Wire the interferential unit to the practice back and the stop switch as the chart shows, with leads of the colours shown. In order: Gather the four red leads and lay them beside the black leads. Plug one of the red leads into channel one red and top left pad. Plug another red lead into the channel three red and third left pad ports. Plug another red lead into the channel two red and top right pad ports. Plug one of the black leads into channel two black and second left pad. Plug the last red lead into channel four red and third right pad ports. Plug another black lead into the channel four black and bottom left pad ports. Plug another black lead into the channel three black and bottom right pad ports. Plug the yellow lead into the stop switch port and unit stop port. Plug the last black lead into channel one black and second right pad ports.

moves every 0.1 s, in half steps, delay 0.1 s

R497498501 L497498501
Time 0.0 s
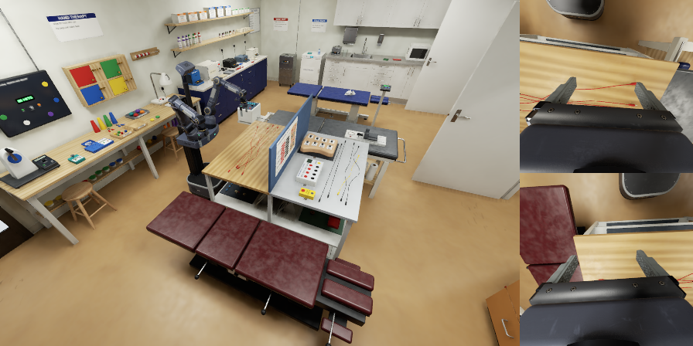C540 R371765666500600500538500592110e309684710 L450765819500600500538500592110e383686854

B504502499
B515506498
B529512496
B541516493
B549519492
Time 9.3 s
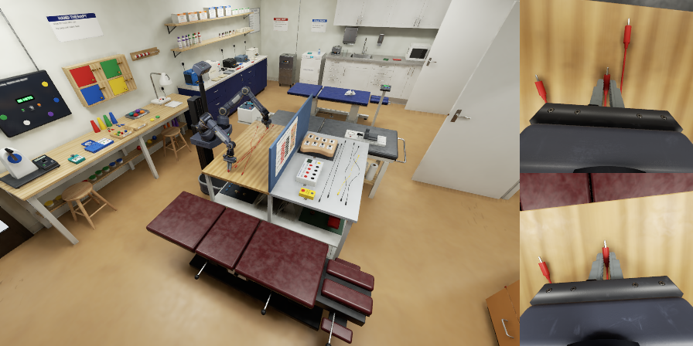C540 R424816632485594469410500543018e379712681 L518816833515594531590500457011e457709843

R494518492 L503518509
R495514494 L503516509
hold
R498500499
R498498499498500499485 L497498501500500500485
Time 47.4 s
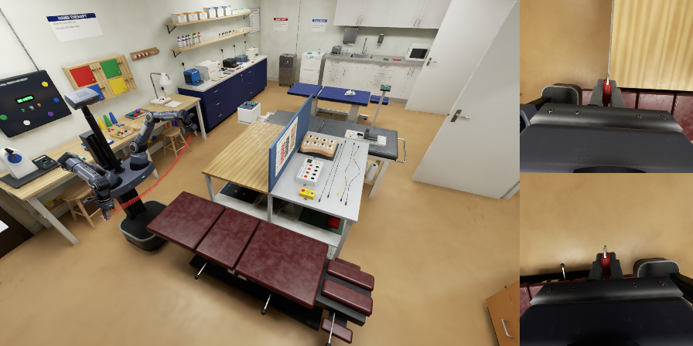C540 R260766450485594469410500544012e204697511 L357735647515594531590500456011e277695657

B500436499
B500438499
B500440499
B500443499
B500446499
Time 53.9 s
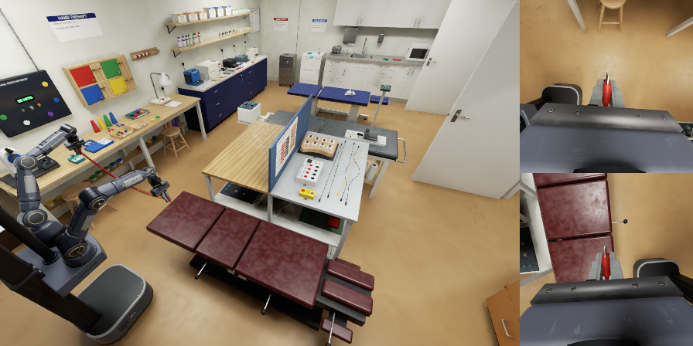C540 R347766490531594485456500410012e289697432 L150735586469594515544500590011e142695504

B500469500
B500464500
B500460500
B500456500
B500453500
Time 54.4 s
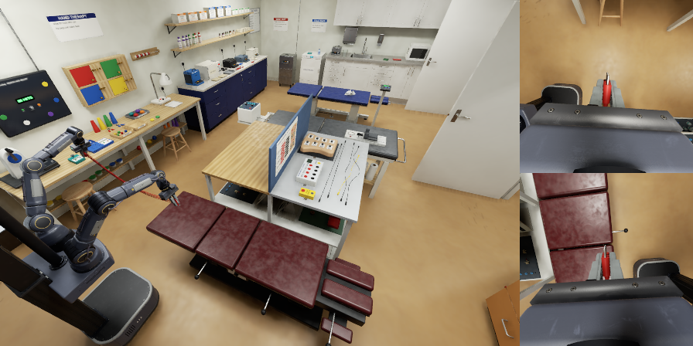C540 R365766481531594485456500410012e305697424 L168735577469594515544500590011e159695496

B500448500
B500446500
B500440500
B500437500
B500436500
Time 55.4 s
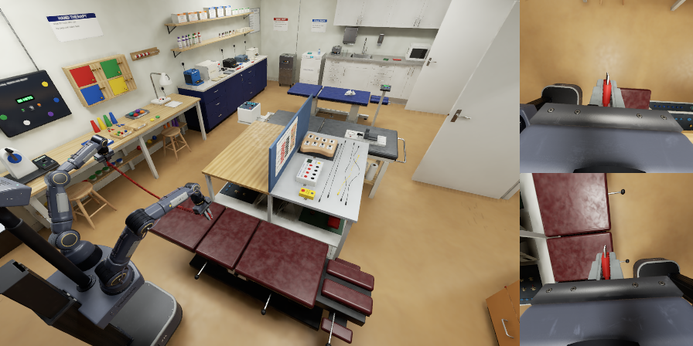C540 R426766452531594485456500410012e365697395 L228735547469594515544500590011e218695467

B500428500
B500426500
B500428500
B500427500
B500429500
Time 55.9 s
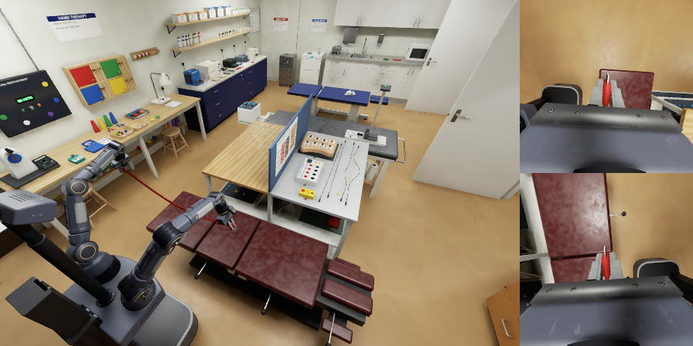C540 R462766434531594485456500410012e401697377 L265735529469594515544500590011e255695449

B500428500
B500430500
B500432501
B500436501
B500437500
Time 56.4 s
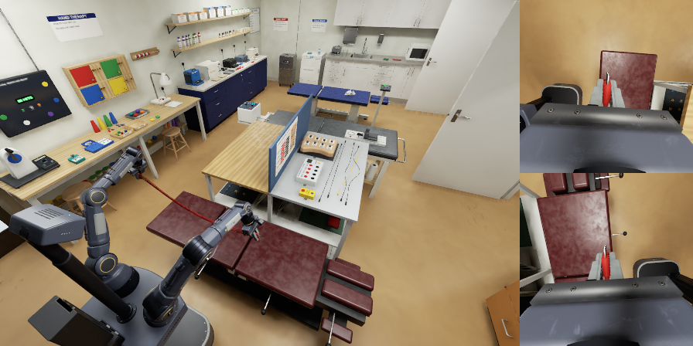C540 R497766417531594485456500410012e436697360 L300735512469594515543500590011e290695432

B500439500
B500441500
B500444500
B500448500
B500454500
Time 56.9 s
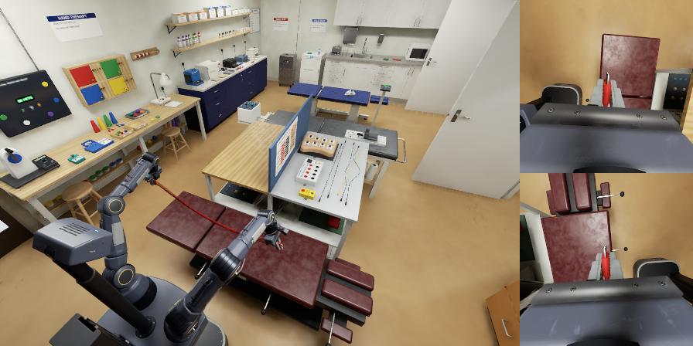C540 R526766403531594485456500410012e466697346 L329735498469594515543500590011e320695418

B500457500
B500462500
B500466500
B500470500
B500475500
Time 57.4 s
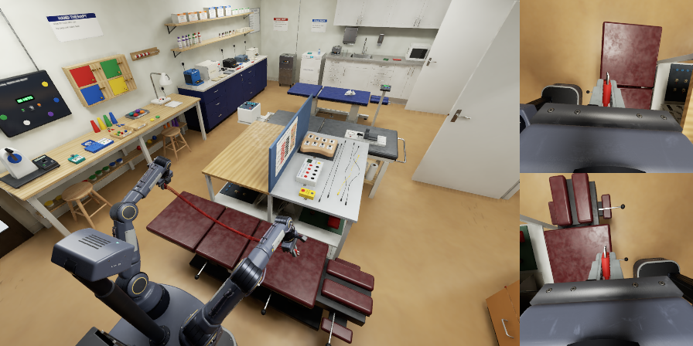C540 R546766394531594485456500410012e487697336 L348735489469594515543500590011e340695408

B500479500
B500485500
B500490500
B500495500
B500497500
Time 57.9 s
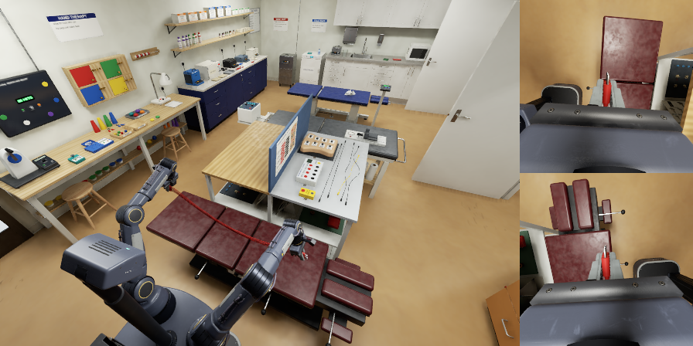C540 R554766390531594485456500410012e496697331 L356735485469594515543500590011e349695403

B500495500
B500491500
B500485500
B500480500
B500476500
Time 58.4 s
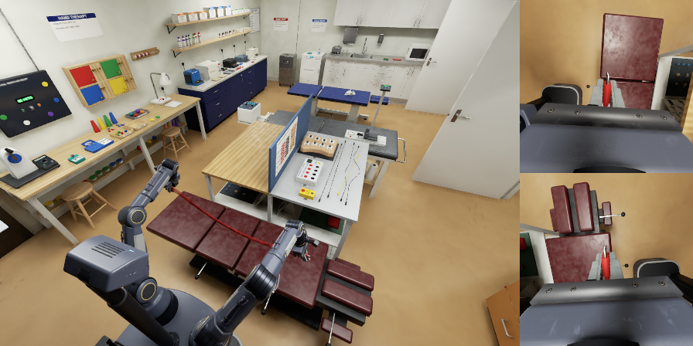C540 R558766388531594485456500410012e500697330 L361735483469594515543500590011e353695401

B500471500
B500466500
B500462500
B500458499
B500453499
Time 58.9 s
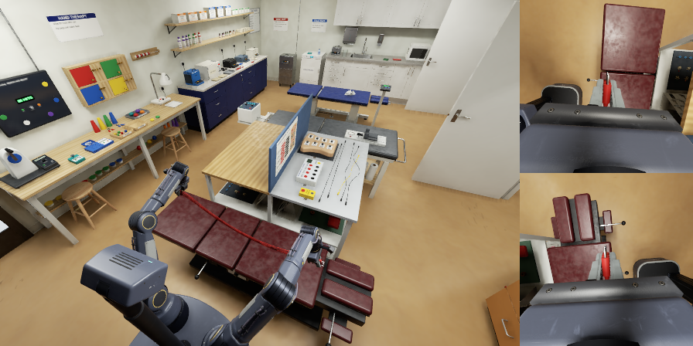C540 R575766380531594485456500410012e515697322 L377735475469594515543500590011e369695394

B500449500
B500447500
B500444499
B500440499
B500437499
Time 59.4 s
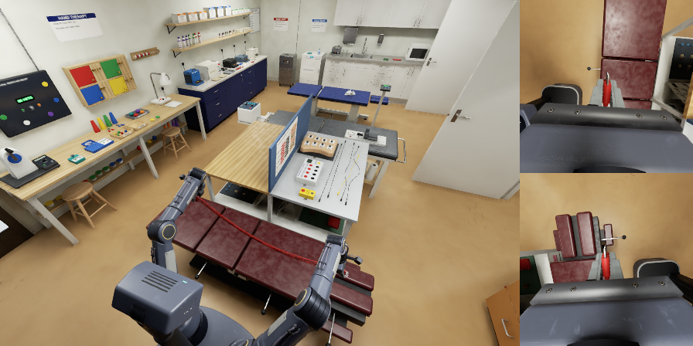C540 R601766366531594485456500410012e541697309 L404735462469594515544500590011e395695382

B500434499
B500432500
B500430500
B500430499
B500427499
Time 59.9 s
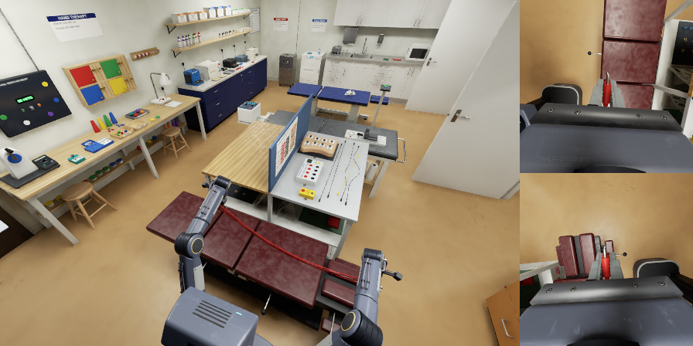C540 R635766350531594485456500410012e574697293 L438735446469594515544500590011e428695366

B500428499
B500427499
B500426499
B500427499
B500426500
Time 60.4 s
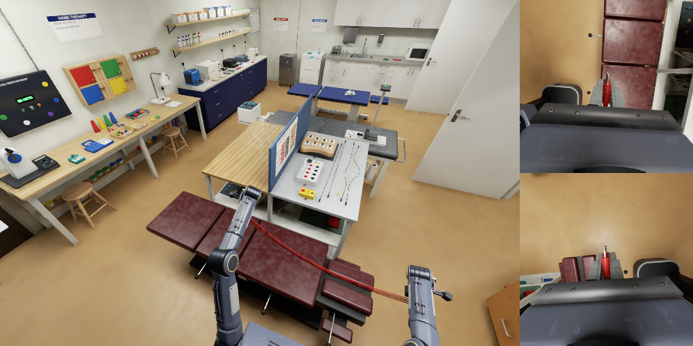C540 R672766331531594485456500410012e610697275 L475735428469594515544500590011e464695348

B500427500
B500429499
B500430499
B500433499
B500435499
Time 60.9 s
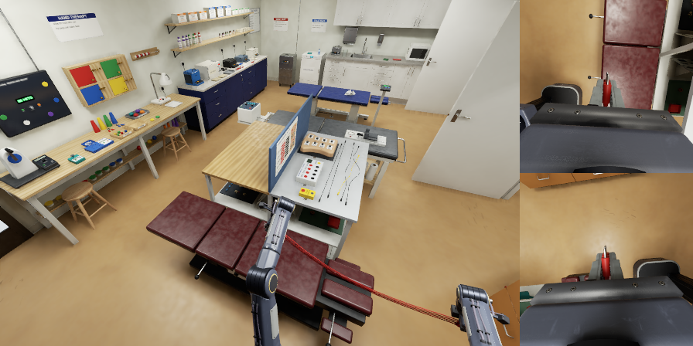C540 R708766313531594485455500410012e646697257 L511735410469594515544500590011e500695330

B500437499
B500440500
B500443500
B500446499
B500449499
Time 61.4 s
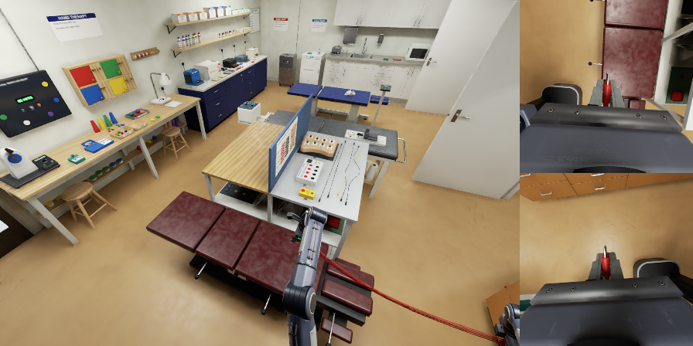C540 R738766298531594485455500411012e677697242 L541735396469594515545500589011e531695315

B500455500
B500458500
B500462499
B500467499
B500471500
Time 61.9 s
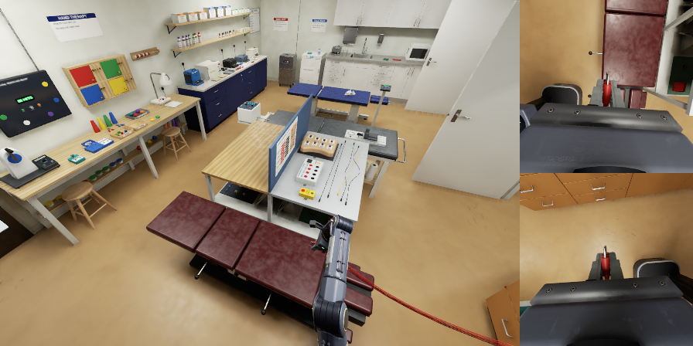C540 R759766287531594485455500411012e699697230 L563735385469594515545500589011e554695304

B500476500
B500481500
B500486500
B500491500
B500495500
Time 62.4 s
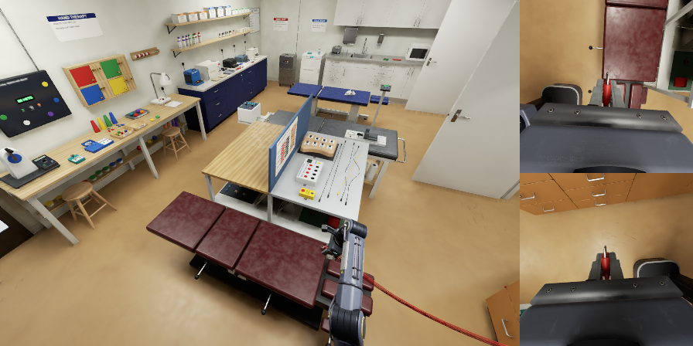C540 R769766282531594485455500411012e710697225 L573735380469594515545500589011e565695299

B500497502
B500496507
B500492514
B500487522
B500483528
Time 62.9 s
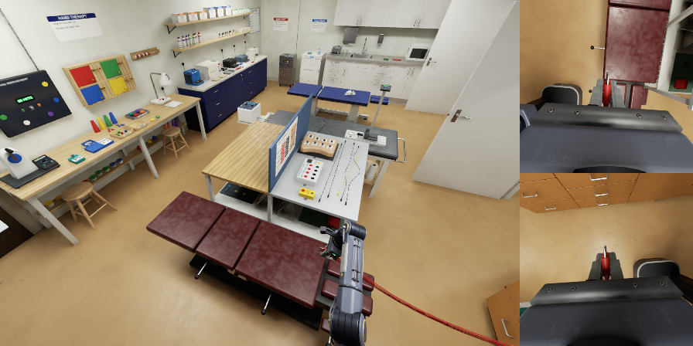C540 R769766285531594486458500409012e713697225 L570735378469594514542500591011e566695296

B501479535
B501476540
B501472547
B502469552
B502465558
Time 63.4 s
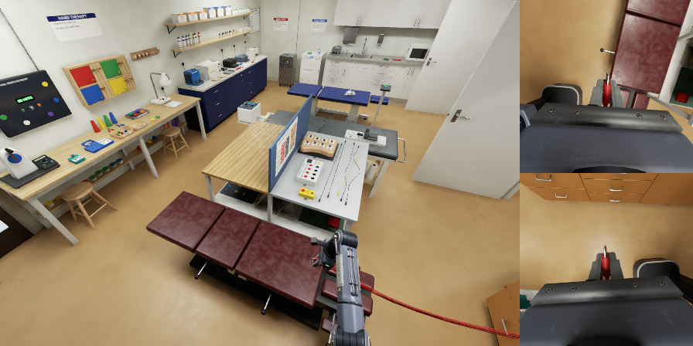C540 R768766304533594491472500404012e721697235 L558735365467594510528500596011e565696285

B502463563
B502460567
B503457571
B503455575
B503455576
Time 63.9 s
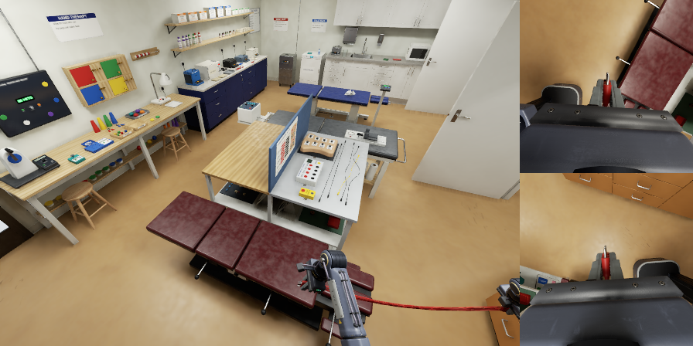C540 R760766333534594499497500400012e731697254 L541735339466594501503500600011e568696264

B503453580
B504452580
B504451581
B504450584
B503452581
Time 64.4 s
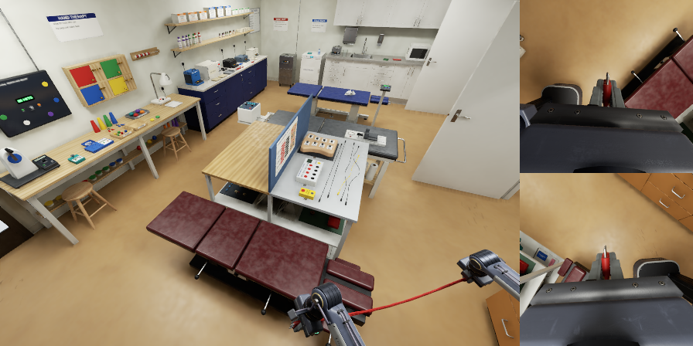C540 R741766365533594510528500404012e737697281 L530735304467594490472500596011e579696241

B504450584
B504452581
B504452580
B503454577
B503456575
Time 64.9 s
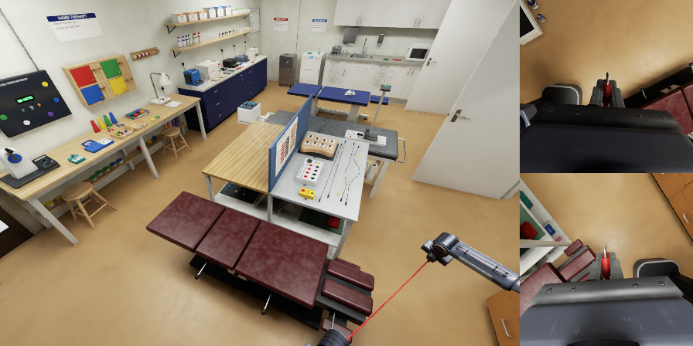C540 R712766390528594520556500417012e734697308 L531735266472594481444500583011e596696221

B503458571
B502459568
B502462564
B502465558
B502467554
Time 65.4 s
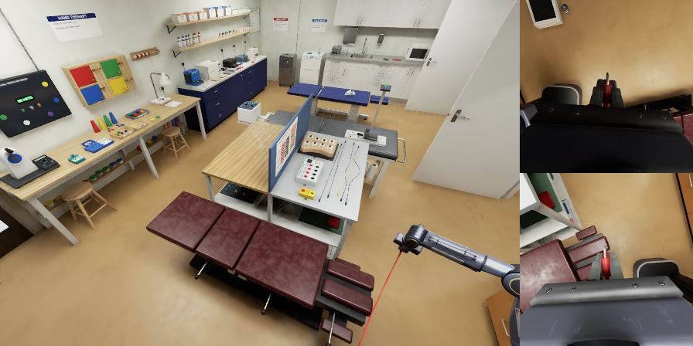C540 R683766402522594526576500435012e725697330 L540735236477594474424500565011e616696209

B501471549
B501475542
B501479536
B501482530
B500486523
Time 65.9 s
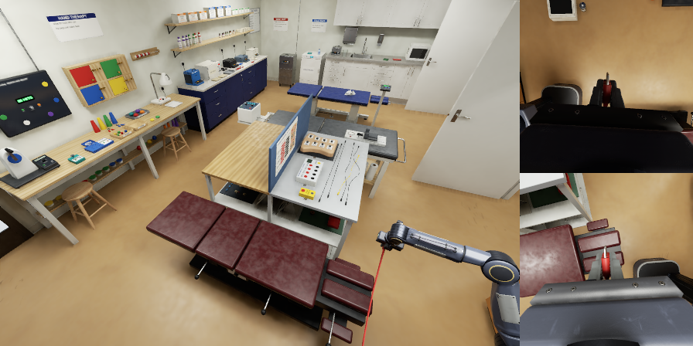C540 R663766406517594530586500448012e716697343 L550735218482594470414500551011e630695205

B500490516
B500494510
hold
hold
hold
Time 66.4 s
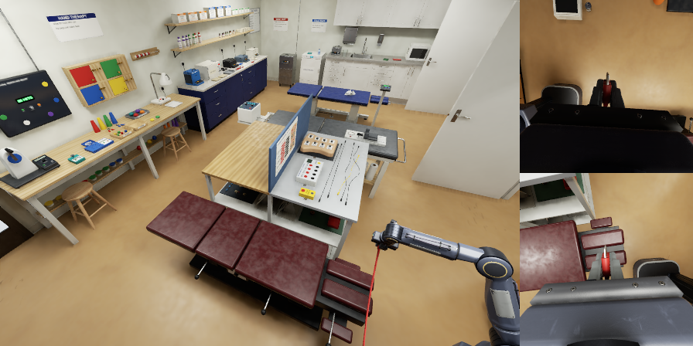C540 R658766407516594530588500452012e713697347 L553735214484594470412500548011e635695204

hold
B500498500
B500494500
B500490500
B500487500
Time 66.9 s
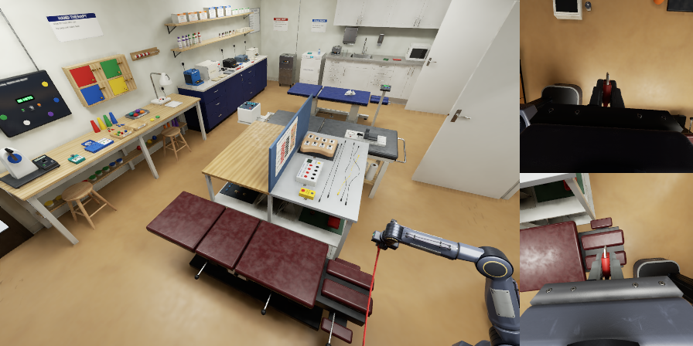C540 R658766408516594531588500452012e714697348 L554735215484594470412500548011e635695205

B500484501
B500480501
B500477500
B500474500
B500470500
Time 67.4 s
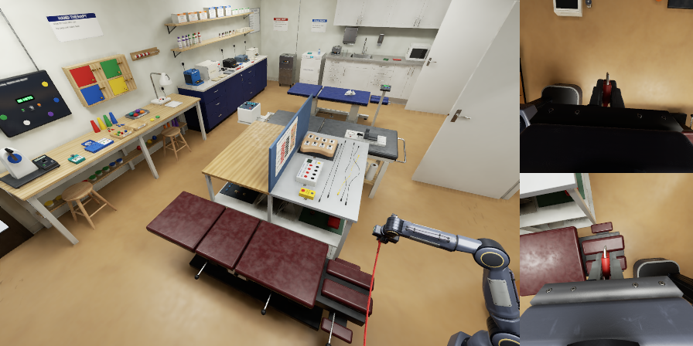C540 R663766417516594531588500452012e718697356 L559735225484594470412500548011e640695213

B500466500
B500462500
B500460501
B500457501
B500454500
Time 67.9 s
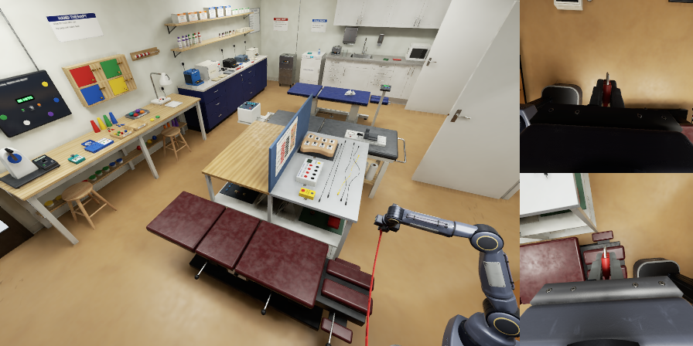C540 R672766435516594531588500453012e727697373 L569735242484594470412500547011e649695230

B500451500
B500449501
B500446501
B500443501
B500442500
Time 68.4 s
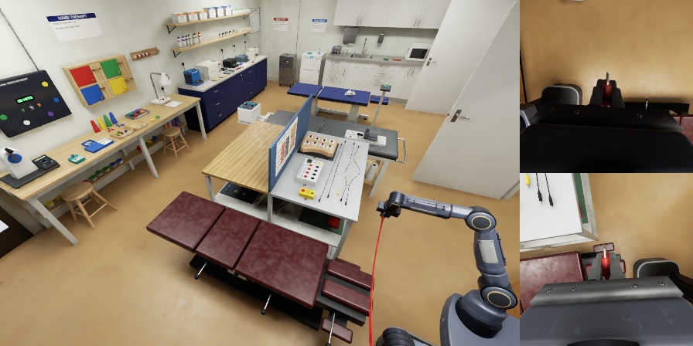C540 R686766460516594531588500453012e740697398 L582735267484594470412500547011e662695254

B500439500
B500437501
B500435501
B500433501
B500433501
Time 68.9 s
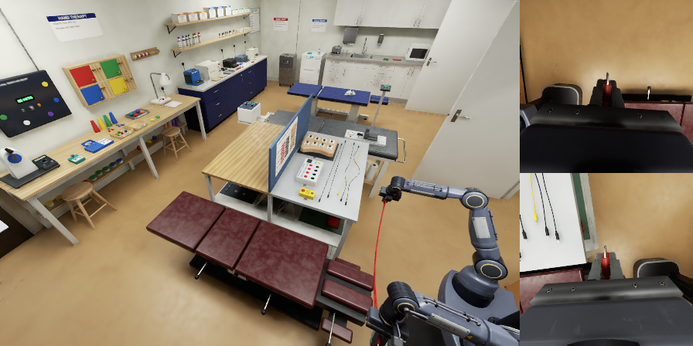C540 R702766491516594531588500453012e756697428 L599735297484594470412500547011e679695284

B500431501
B500429500
B500428500
B500426501
B500426501
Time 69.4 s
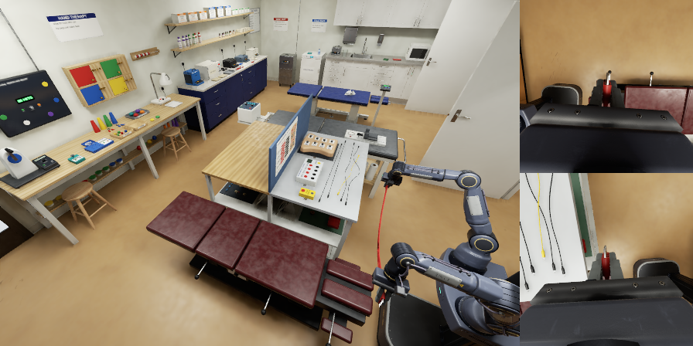C540 R720766525516594531588500453012e774697462 L617735331484594470412500547011e697695318

B500425501
B500425501
B500425501
B500425501
B500425500
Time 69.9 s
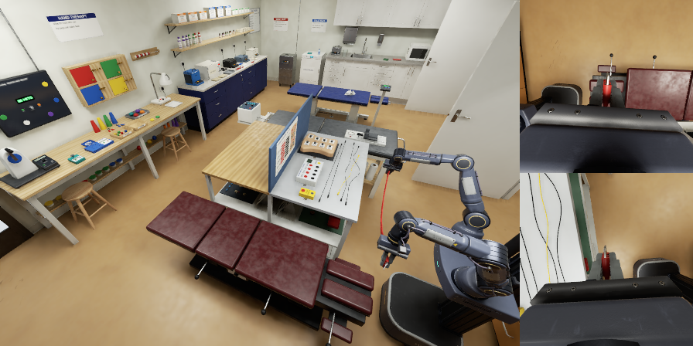C540 R739766561516594531589500453012e793697499 L637735367484594470411500546011e716695354

B500425500
B500427501
B500425501
B500426501
B501429501
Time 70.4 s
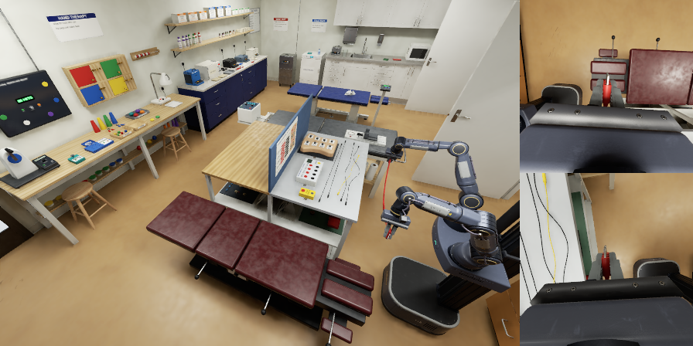C540 R757766598516594531589500454012e812697535 L656735403484594469411500546011e736695391

B501429501
B500430501
B500433500
B500433500
B500437501
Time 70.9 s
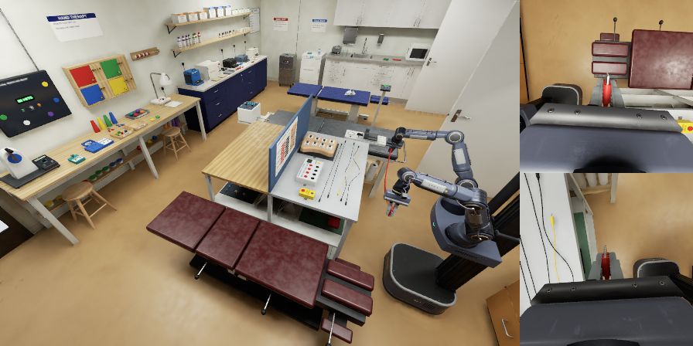C540 R775766632516594531589500454012e830697570 L674735437484594469411500546011e754695425

B500438501
B500441500
B500442501
B500445501
B500447500
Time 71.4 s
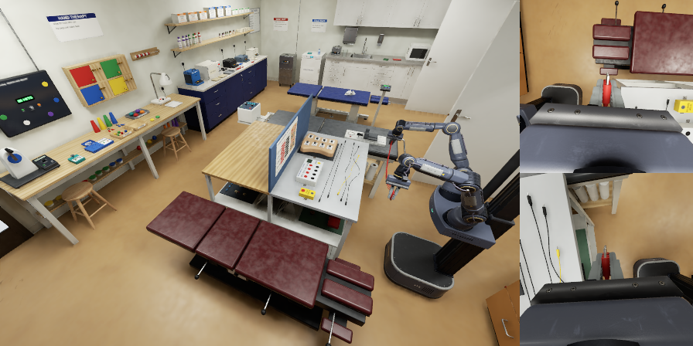C540 R789766661515594531589500454012e845697600 L689735466484594469411500546011e769695455

B500450500
B500453501
B500456501
B500458500
B500462500
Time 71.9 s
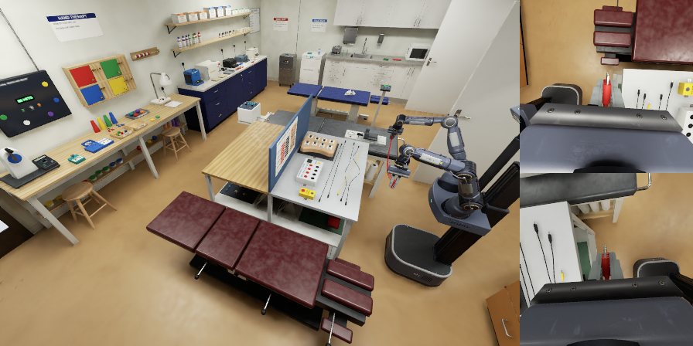C540 R801766685515594531589500454012e857697624 L701735490484594469411500546011e782695479

B500466501
B500469501
B500471500
B500475500
B500478500
